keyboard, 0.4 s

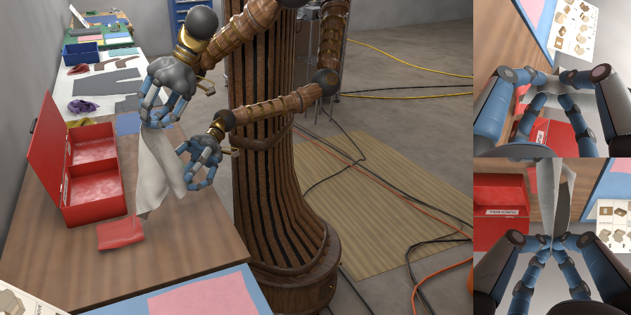R -240 379 841, -53 82 -21, -28 -41 -87, 5, tips 0 -13 176, 10 1 174, 0 11 175, -11 -2 174. L -178 589 873, -43 29 -86, 54 -68 -50, 36, tips 0 29 177, 27 0 176, 0 -26 176, -27 0 176. Base. Camera 1599, -2 51 86, 100 3 0

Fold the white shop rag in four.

R> x5 L> a3 f2 s6 z10
